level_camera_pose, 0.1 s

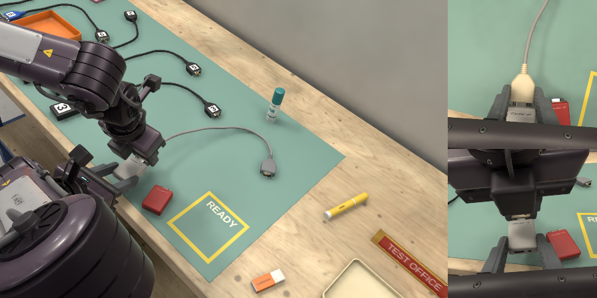R -102 628 475, 49 46 74, 83 0 -56, 41. L -66 625 529, 20 93 30, 83 0 -55, 33. Camera 684, 11 74 67, 99 -15 0
R474657369549546574583500444041 L483656382520593530583500445033

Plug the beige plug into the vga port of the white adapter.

R476657370550546574583500444031 L483656380519594528583500444000
